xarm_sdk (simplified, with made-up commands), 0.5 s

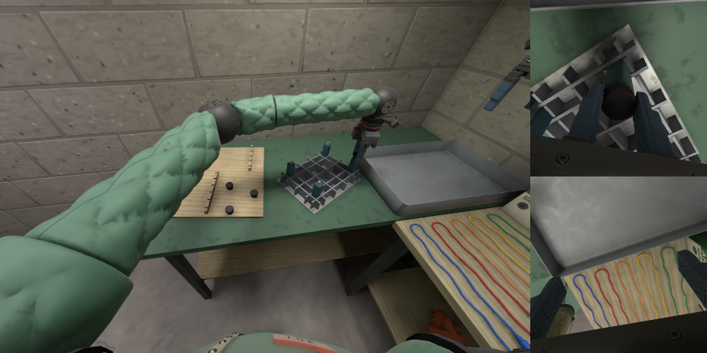R 623 -714 351, 0 0 -100, 0 -100 0, 110. L 700 -387 128, -1 0 -100, -99 17 1, 29. Base. Head -2 43. Camera 144 -12 562, 72 -2 -69, -3 -100 -1
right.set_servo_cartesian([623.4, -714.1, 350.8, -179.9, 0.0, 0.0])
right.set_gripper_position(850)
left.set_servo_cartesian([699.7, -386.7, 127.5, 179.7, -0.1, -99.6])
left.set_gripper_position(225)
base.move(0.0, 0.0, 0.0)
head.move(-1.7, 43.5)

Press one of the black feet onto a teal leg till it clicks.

right.set_servo_cartesian([623.6, -714.2, 350.3, -180.0, 0.1, 0.0])
left.set_servo_cartesian([700.1, -387.1, 120.2, 179.6, 0.0, -99.5])
left.set_gripper_position(151)
